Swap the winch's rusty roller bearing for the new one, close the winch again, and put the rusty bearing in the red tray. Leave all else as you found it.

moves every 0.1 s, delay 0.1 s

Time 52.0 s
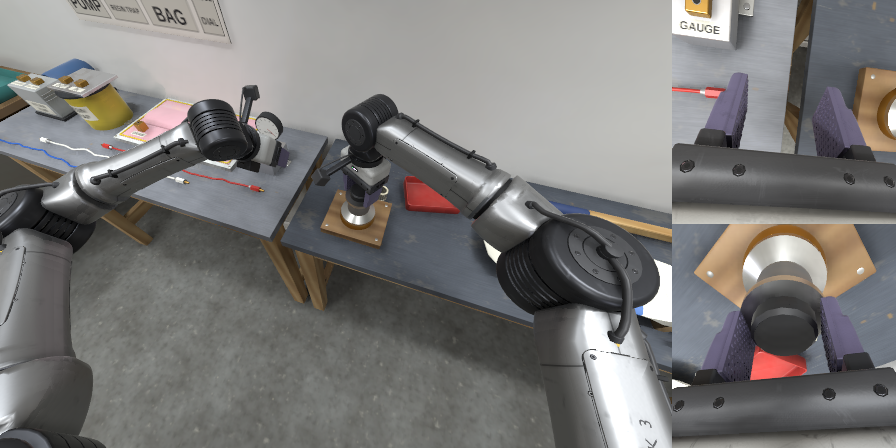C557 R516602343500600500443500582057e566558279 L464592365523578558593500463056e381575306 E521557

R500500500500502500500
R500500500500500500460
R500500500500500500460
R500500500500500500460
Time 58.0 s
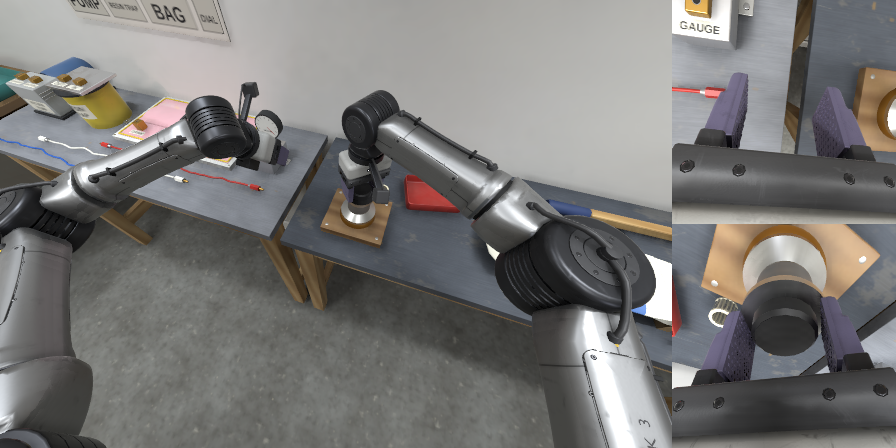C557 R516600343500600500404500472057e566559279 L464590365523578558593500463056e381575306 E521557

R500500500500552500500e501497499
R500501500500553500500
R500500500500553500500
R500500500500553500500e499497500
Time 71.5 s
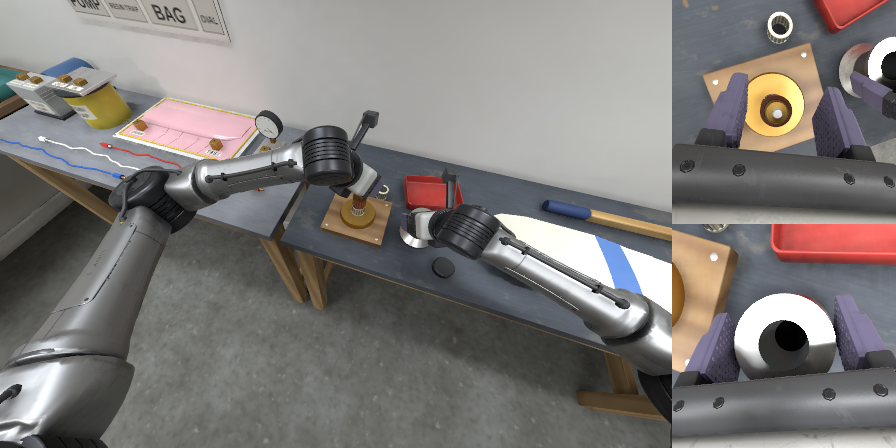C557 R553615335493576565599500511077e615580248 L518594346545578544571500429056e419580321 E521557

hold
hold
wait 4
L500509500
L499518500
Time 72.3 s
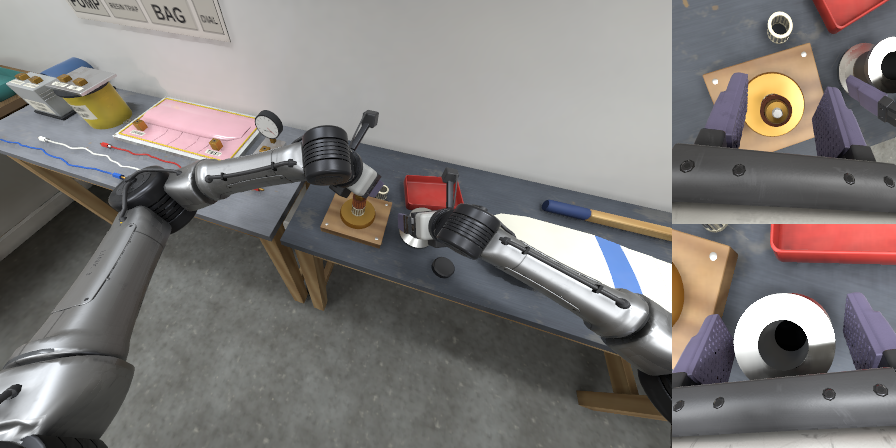C557 R553615335493576565599500511092e615580248 L518594346545578544571500429056e419580321 E521557

L499524500
L500524500500500500460
L500519500500500500460
L500513500500500500460
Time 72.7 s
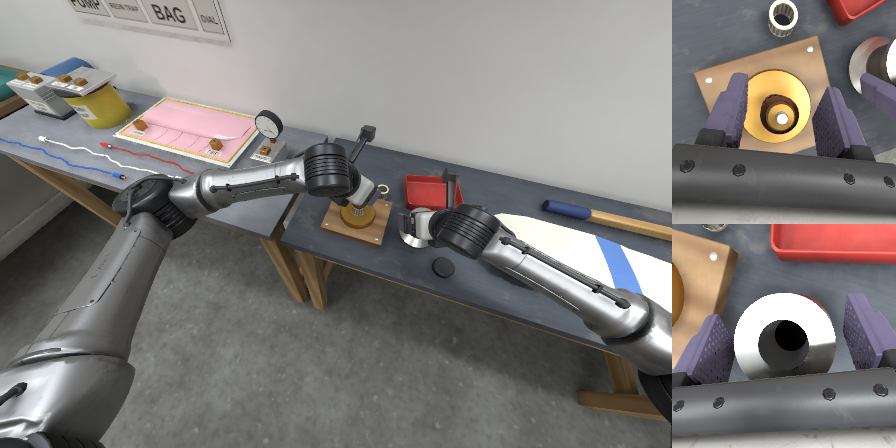C557 R553615335493576565599500511092e615580248 L518603346545578544571500429056e418585320 E521557

hold
L500502500500500500460
L500500500500500500460
L500500500500500500463
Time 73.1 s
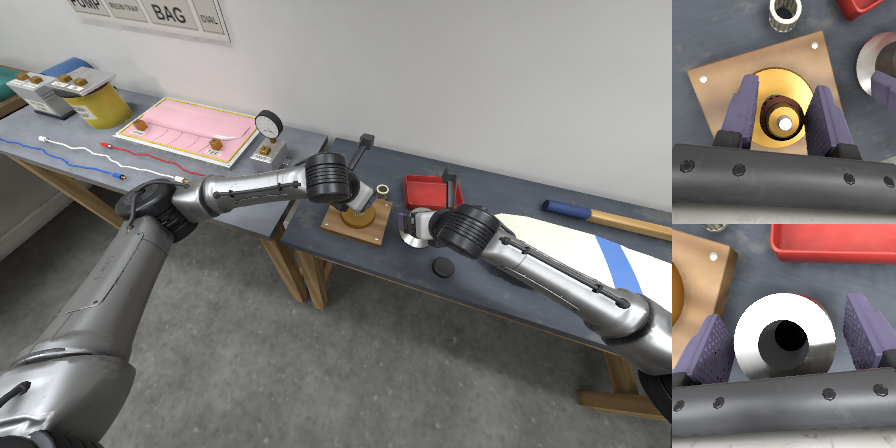C557 R553615335493576565599500511092e615580248 L518606346545578544571500429041e417586320 E521557

hold
hold
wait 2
L500493500
L500486500
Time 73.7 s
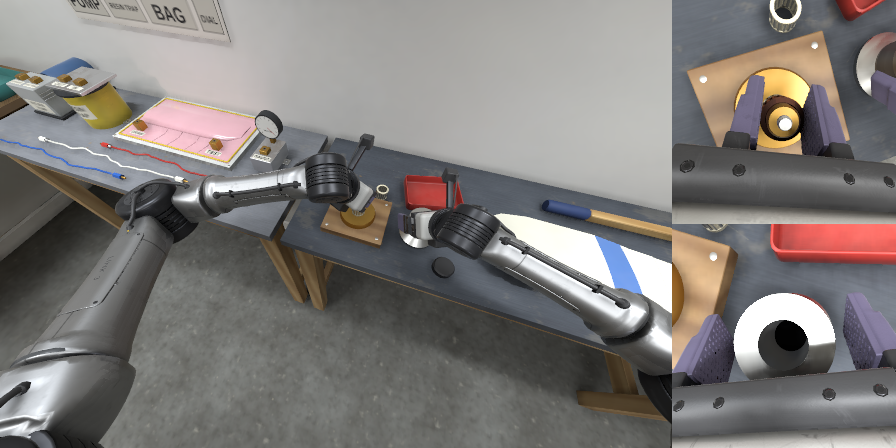C557 R553615335493576565599500511092e615580248 L518606346545578544571500429033e417586320 E521557

L500481501
L500480501
L500479500
R500498500 L498479500
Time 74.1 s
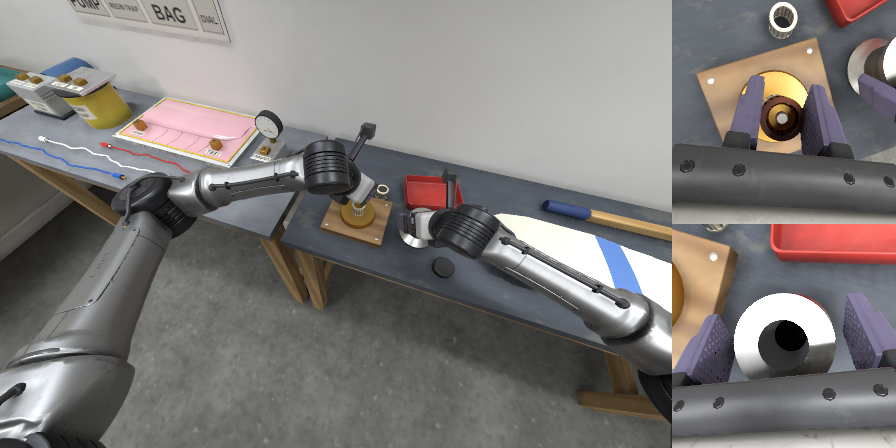C557 R553615335493576565599500511092e615580248 L518599346545578544571500429033e418583321 E521557

R500487500 L487479504500499500500
R499475502500500500464 L474480509499497501500
R494472510499501500500 L461487514499493501500
R488475519498503500500 L452496516499490501500
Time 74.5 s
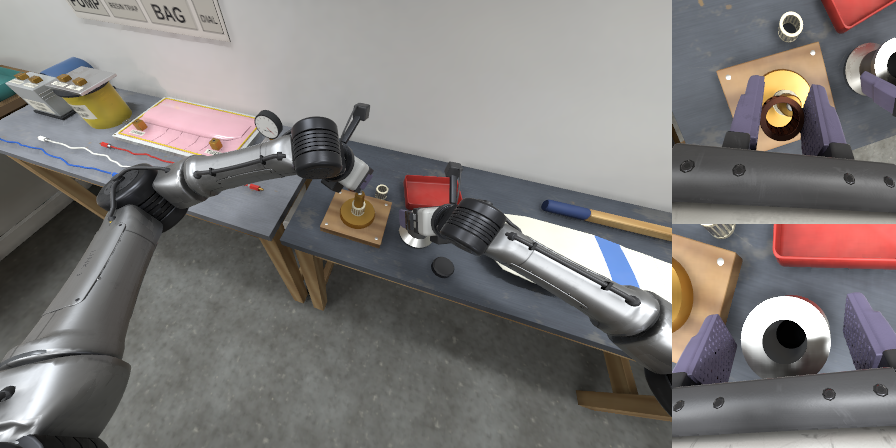C557 R553610335493576565599500511092e615577248 L512590348544578545572500431033e414578321 E521557

R480484532497506500500 L448503517499489501500
R475495541496508500500 L448507517500489500500
R472504545495509500500 L449511517500488500500
R473511545496510500500 L450514517500488500500
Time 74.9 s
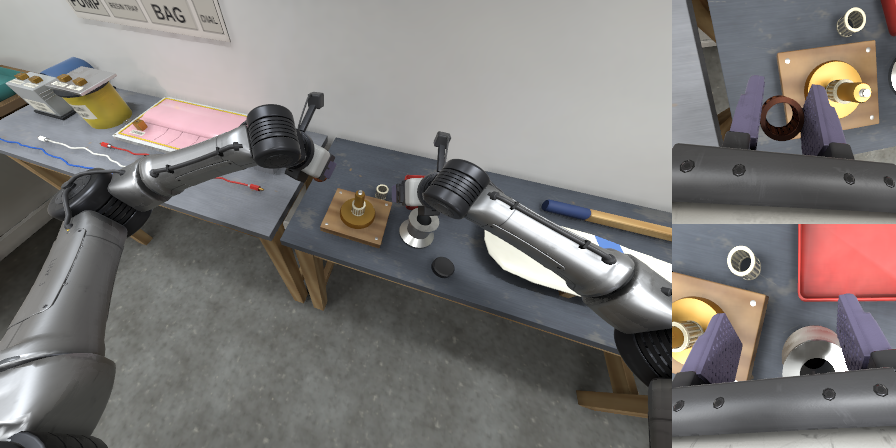C557 R546603347498579561600500503077e604572260 L491590355536579550582500443033e398577315 E521557

R476520540497509499500 L452519516501489500500
R481526532497508499500 L455523514501489500500
R489523519 L462529511501490500500
R496516508500502500500 L471532509501492500500
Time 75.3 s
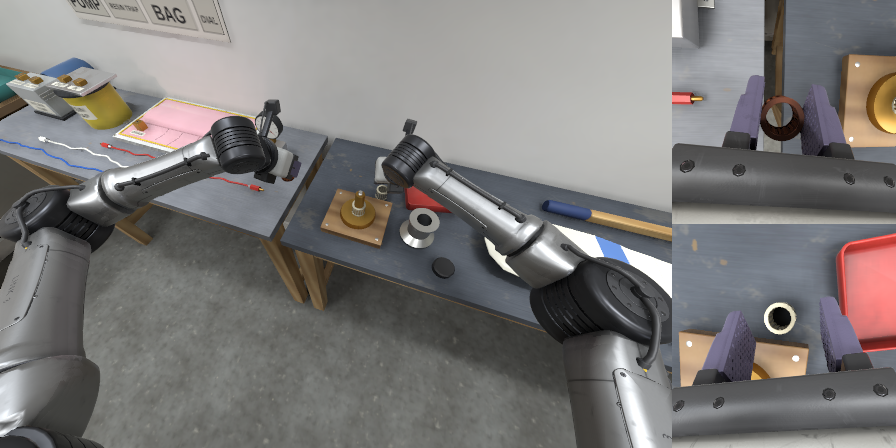C557 R536610365505583556600500490056e583574273 L471598362527578556590500457033e384579307 E521557

R501509502 L485527505
L495517502
L499507501
hold
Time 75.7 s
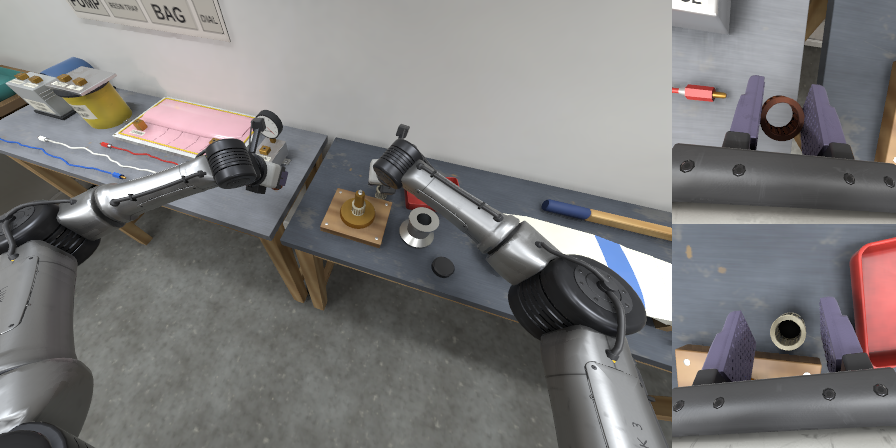C557 R535615367506583556599500489056e579576275 L462609365523578559593500464033e378582303 E521557

hold
hold
R500511499e499502501
R500520500500500500460 L500500500
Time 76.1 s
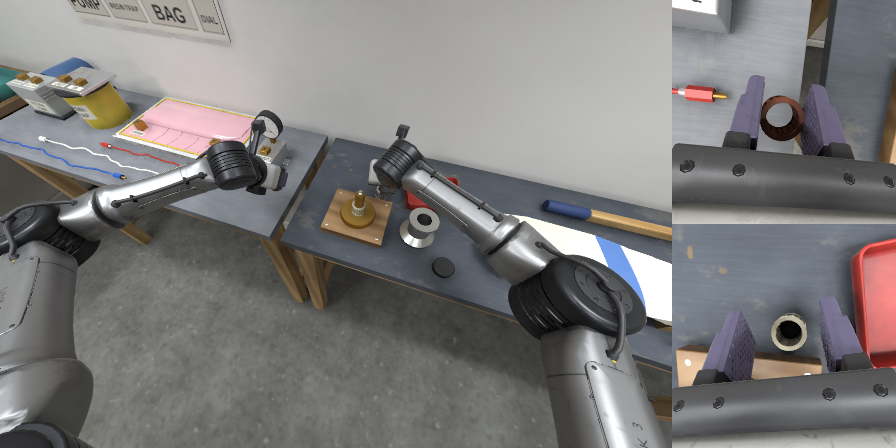C557 R535615367506583556599500489056e579576274 L462610365523578559593500464033e378582303 E521557

R500521500500500500460
R499515500500500500460
R499508500500500500460
R500503500500500500460
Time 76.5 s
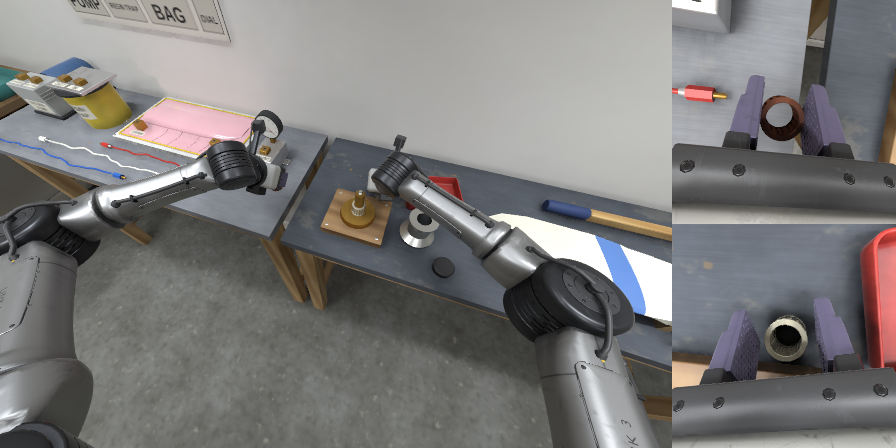C557 R535622367507583556599500488044e579579274 L462610365523578559593500464033e378582303 E521557

R500500500500500500466
hold
hold
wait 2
R500488500
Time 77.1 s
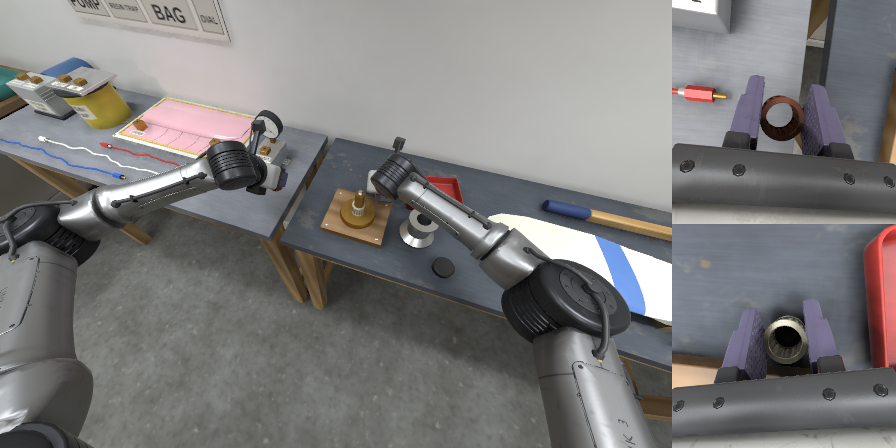C557 R534623367507583556599500488033e579580274 L462610365523578559593500464033e378582303 E521557

R499475499500498500500
R495463495499492500500
R491458491498487500500
R485458485499485500500
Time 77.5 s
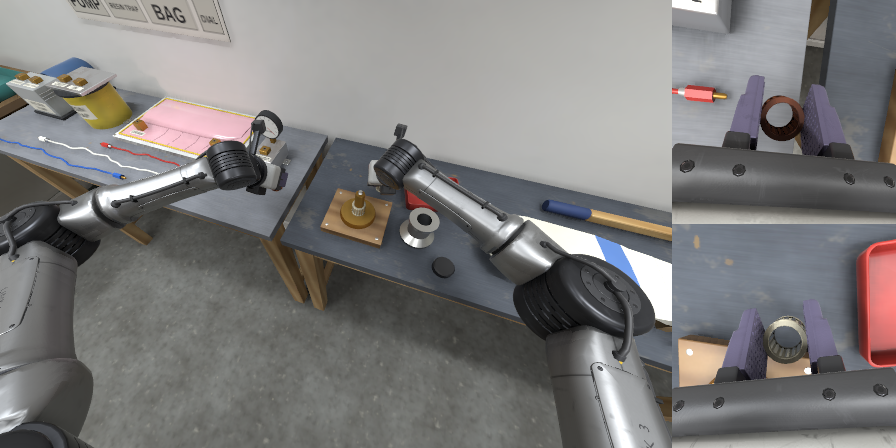C557 R533611365502583556600500496033e580575274 L462610365523578559593500464033e378582303 E521557

R480461480499484500500
R476466476500483500500
R474471473500483501500
R472481472500485501500
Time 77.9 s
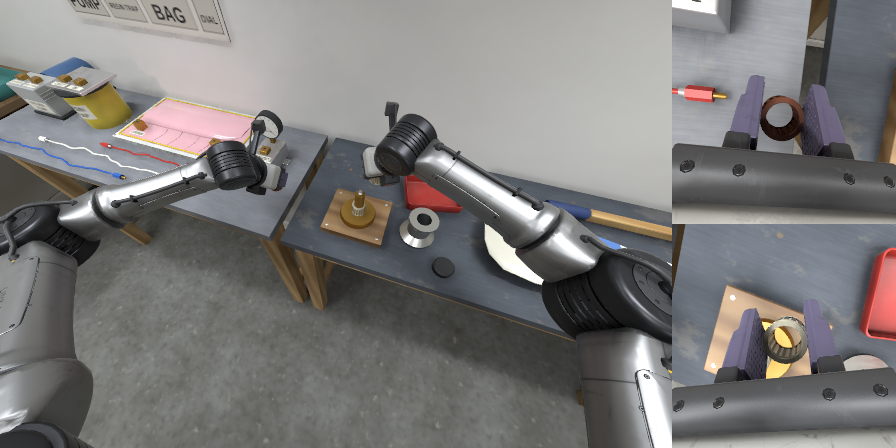C557 R524595356489583554598500520033e585567273 L462610365523578559593500464033e378582303 E521557

R474490473501488500500
R482500481501492500500
R491505491
R497506498
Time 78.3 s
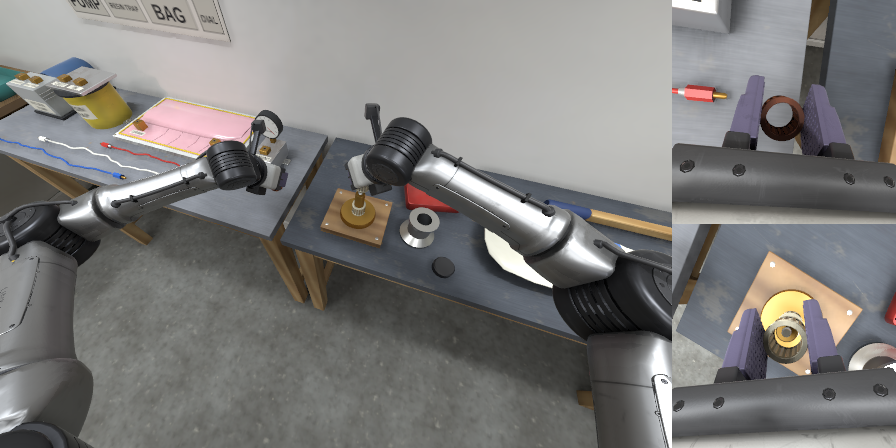C557 R515592346480583553594500535033e587566272 L462610365523578559593500464033e378582303 E521557

hold
hold
hold
R500505500
R500511500e500502500
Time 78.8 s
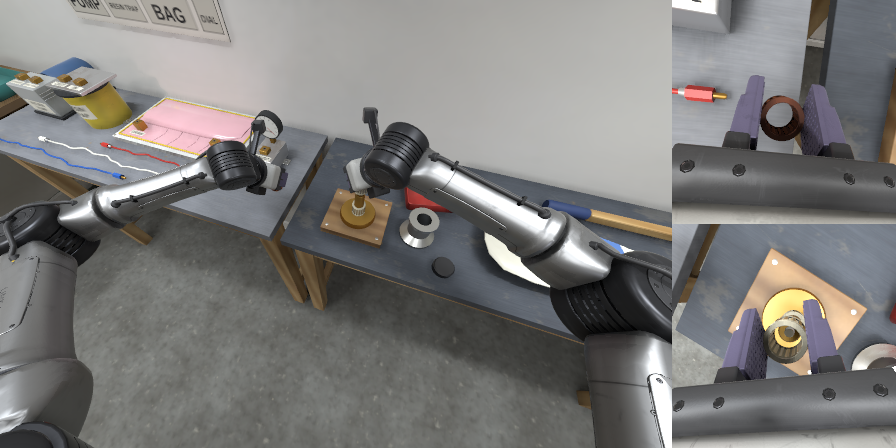C557 R514593346480583553594500535033e587567272 L462610365523578559593500464033e378582303 E521557

R501514500
R501513500
R500514500
R500514500
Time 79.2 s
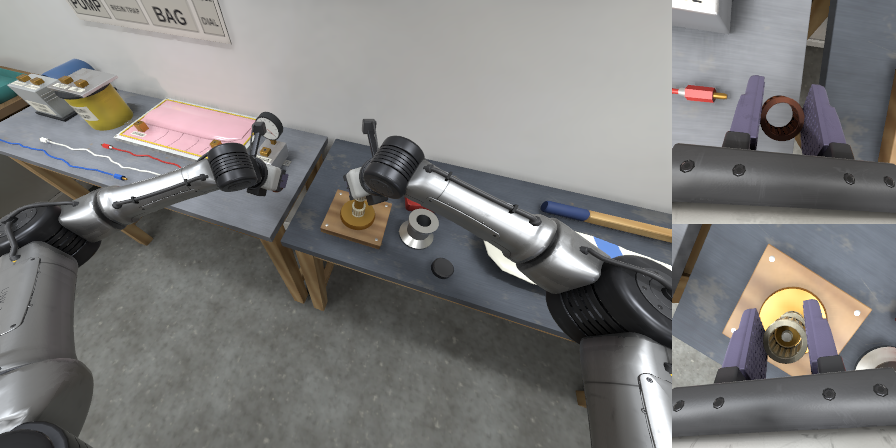C557 R515599346480583553594500535033e587570271 L462611365523578559593500464033e378582303 E521557

R500514500
R500513500
R500511500
R500509500
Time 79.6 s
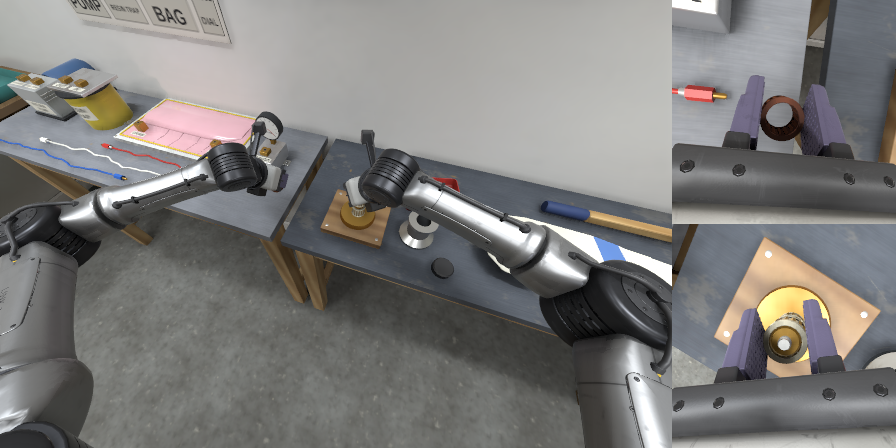C557 R514605346480583553594500535033e587573271 L462611365523578559593500464033e378582303 E521557

R500505500
hold
hold
R500501500500500500519
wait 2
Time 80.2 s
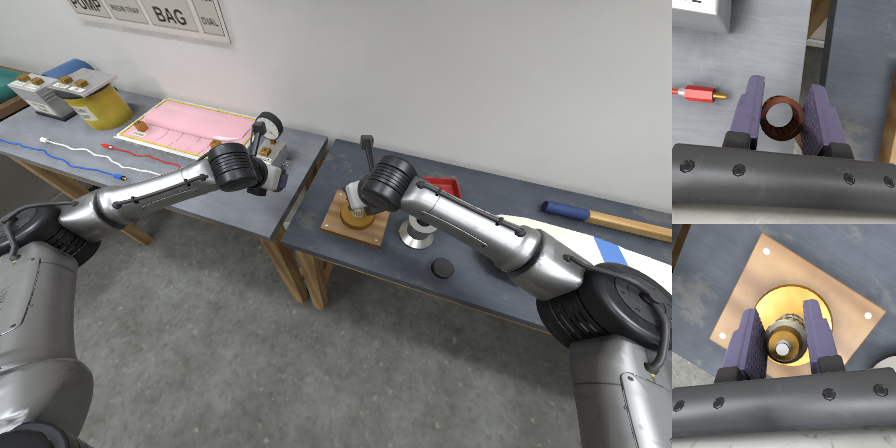C557 R514608346480583553594500535033e587574271 L462611365523578559593500464033e378582303 E521557

hold
hold
hold
R500493500
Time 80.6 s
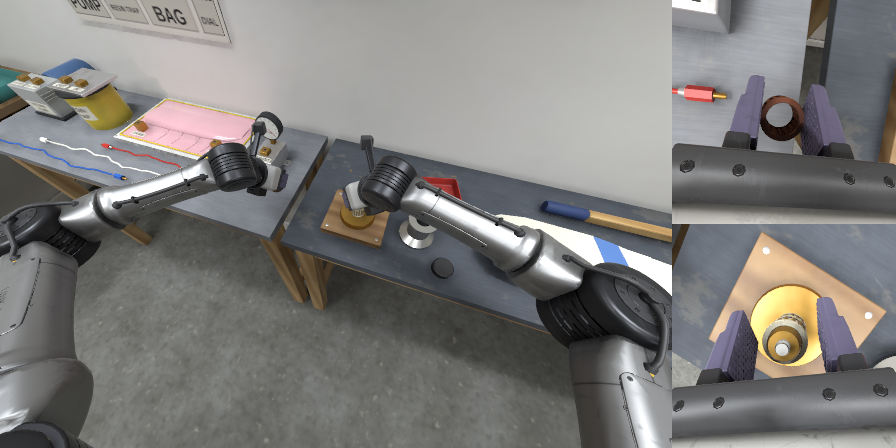C557 R514608346480583553594500535052e587574271 L462611365523578559593500464033e378582303 E521557

R500482500
R502472500500500500540
R505469499500500500540
R516473495500502500540
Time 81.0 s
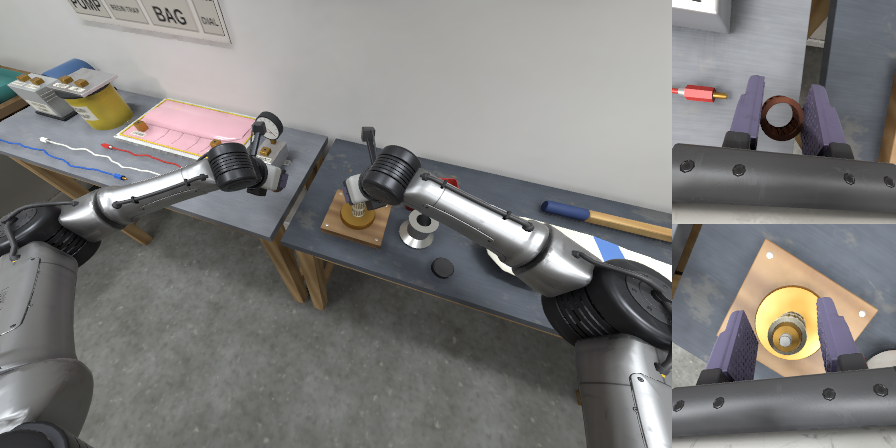C557 R515601346480583553594500535052e588571271 L462611365523578559593500464033e378582303 E521557

R532482490501506500538
R544491487502508500500
R549499486503509501500
R548506486503509501500
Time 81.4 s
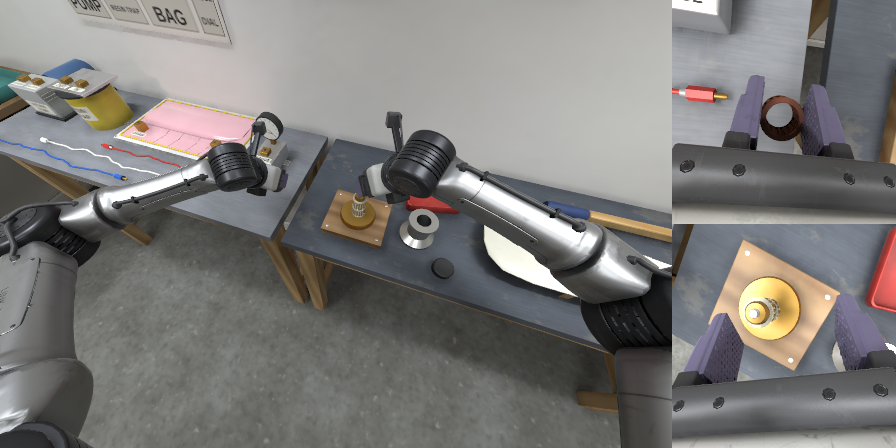C557 R527593342484582555596499528083e597567266 L462611365523578559593500464033e378582302 E521557

R547512486503509501500
R542518488503508501500
R536525490503507500500
R524524493502505500500
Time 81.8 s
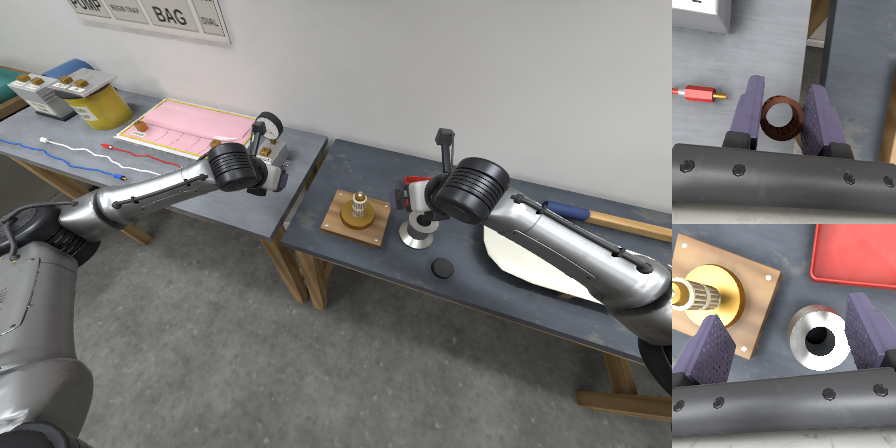C557 R547597337490579561599500516094e611571254 L462611365523578559593500464033e378582303 E521557

R512518496
R503510499
hold
hold
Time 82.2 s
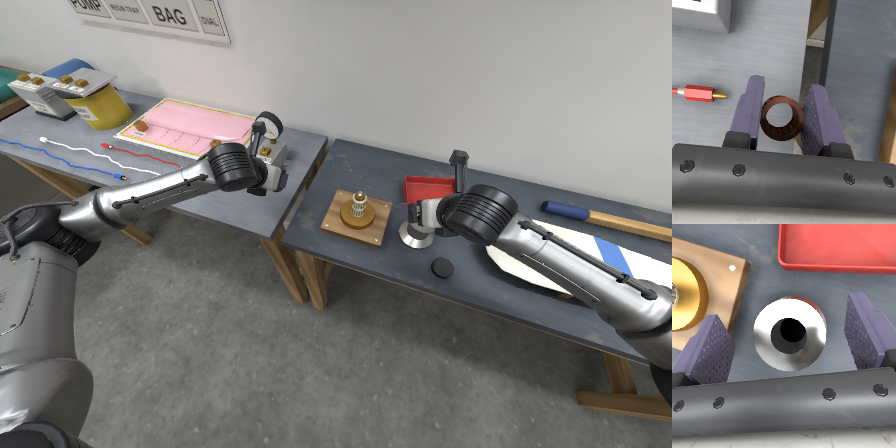C557 R553605334493577563599500511094e615575249 L462611365523578559593500464033e378582303 E521557

hold
R500508500
R500516501
R500521500
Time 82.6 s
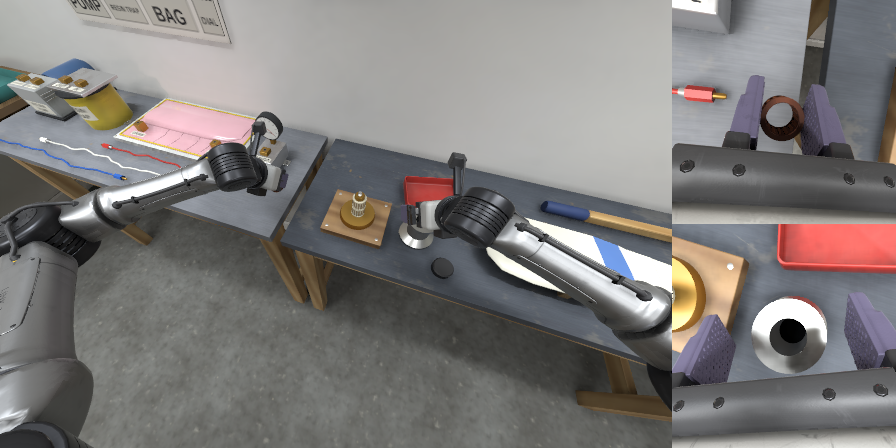C557 R553608334493577563599500511094e615576249 L462611365523578559593500464033e378582303 E521557

R500521500500500500460
R500517500500500500460
R500511500500500500460
hold
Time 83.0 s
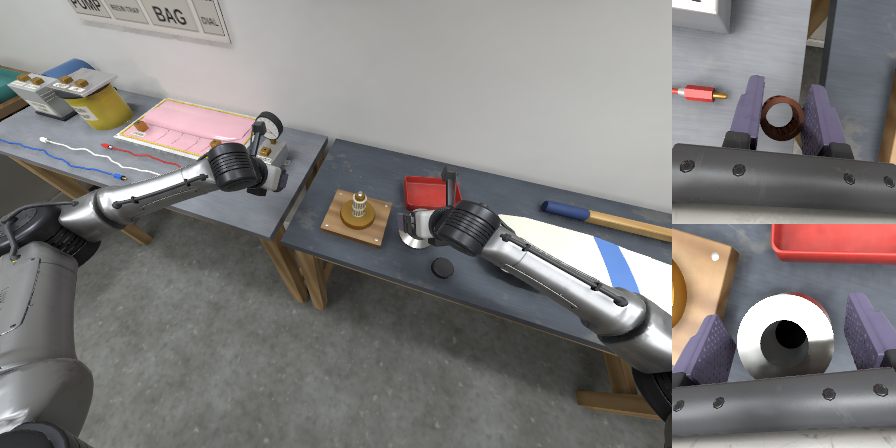C557 R553615335493578563599500511089e615581248 L462611365523578559593500464033e378582303 E521557

R500501500500500500460
R500500500500500500460
R500500500500500500460
R500500500500500500490
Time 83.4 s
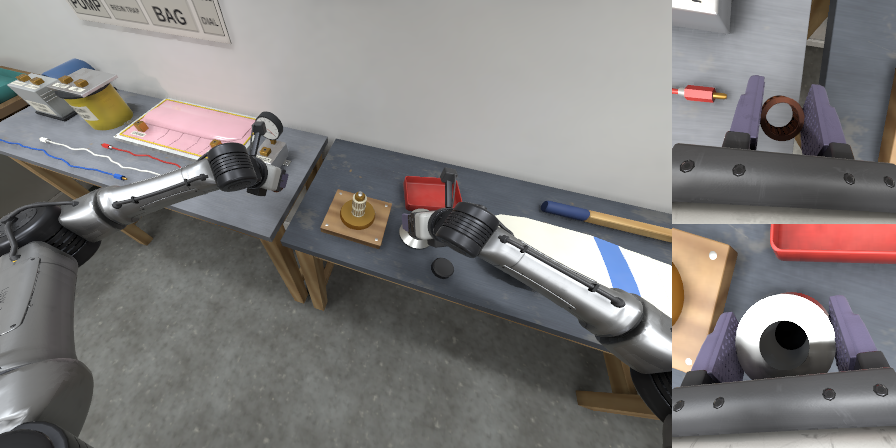C557 R553616335493577563599500511069e615581248 L462611365523578559593500464033e378582303 E521557

R500500500500500500490
R500500500500500500490
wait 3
R499487500
R497473501500499500500
R490459504500497500500
R483453506500494500500
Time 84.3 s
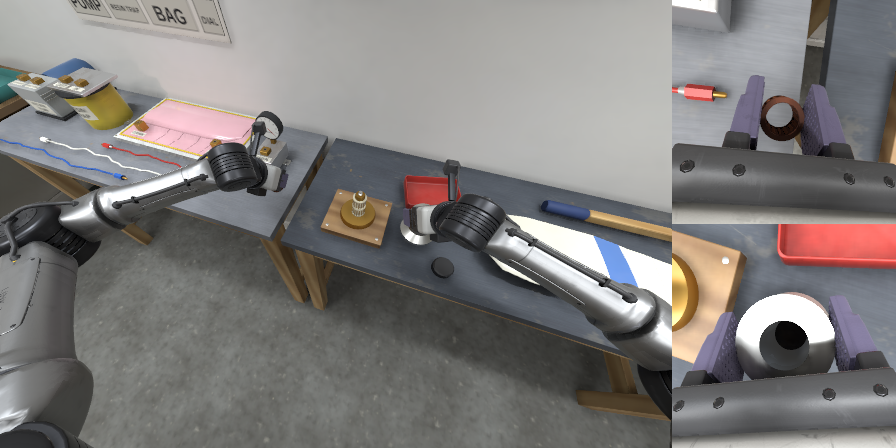C557 R552609335492578562599500512069e615579249 L462611365523578559593500464033e378582303 E521557

R473454509500493500500
R465459511500492500500
R459467513500492500500
R456471514501492500500
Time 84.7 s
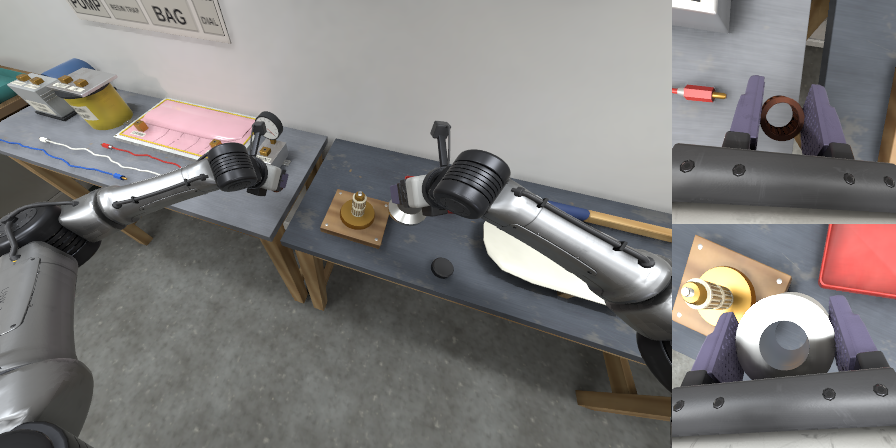C557 R540591339486578561597500523069e609569256 L462611365523578559593500464033e378582303 E521557

R453478515501492500500
R453485514501493501500
R460497512501495501500
R471507509500497500500
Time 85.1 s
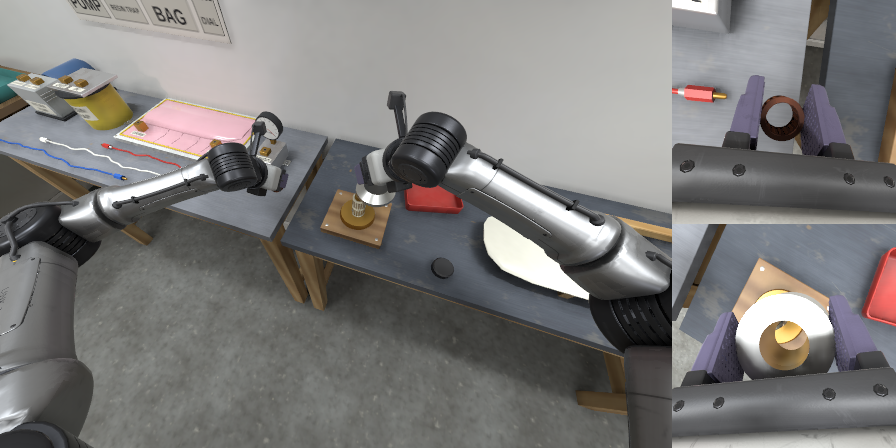C557 R520583345479577560594500534069e595563267 L462611365523578559593500464033e378582303 E521557

R485512505
R496512501
R502510500
R502508500
